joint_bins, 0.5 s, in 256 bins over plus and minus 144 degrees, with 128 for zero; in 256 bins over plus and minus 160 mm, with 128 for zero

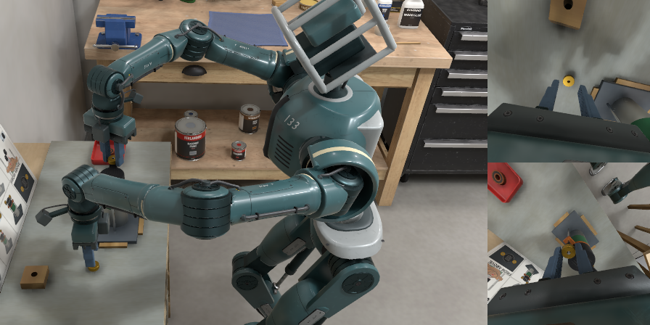R joints 110 2 -103 60 -67 90 173, 529 12 187, 0 0 -100, -88 47 0, 25. L joints 105 29 -119 73 -70 73 38, 566 203 63, 1 0 -100, 1 -100 0, 38. Torso joints 368. Base. Camera 356 1043 988, -11 -78 -61, -99 8 7

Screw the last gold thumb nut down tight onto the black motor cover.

126 128 132 128 124 130 84 92 128 128 128 128 128 128 128 87 128 128 128 128
